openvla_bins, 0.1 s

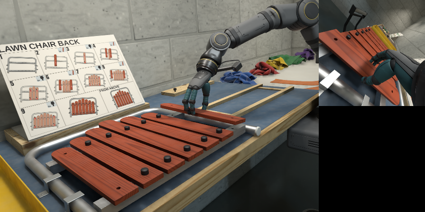R 112 11 749, 0 98 19, -73 13 -67, 45, tips 12 11 105, 20 68 105, 5 69 105. Base. Camera 289, -10 -96 -27

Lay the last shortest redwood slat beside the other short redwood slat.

128 128 128 128 128 128 96 128 128 128 128 128 128 128 128 128 128 128 128
